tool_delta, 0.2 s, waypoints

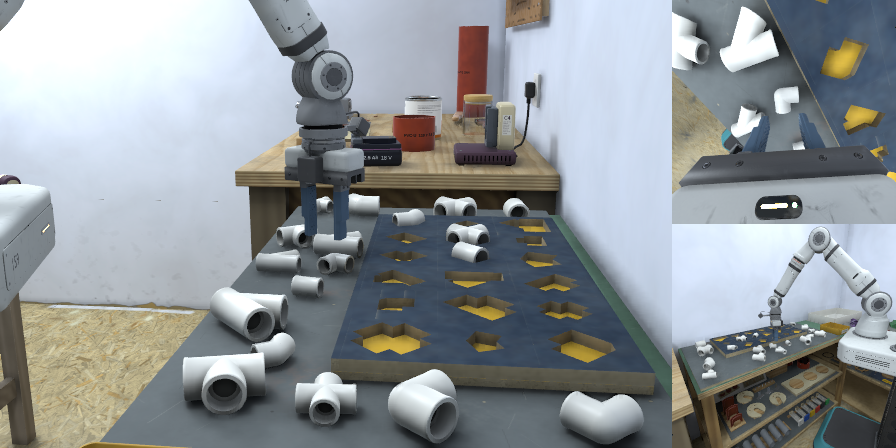R -19 266 1047, 1 100 0, 83 0 -55, 42. Base. Camera 349, 0 24 97, 100 1 0

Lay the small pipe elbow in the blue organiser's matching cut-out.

R499499501500500500500 B500500500
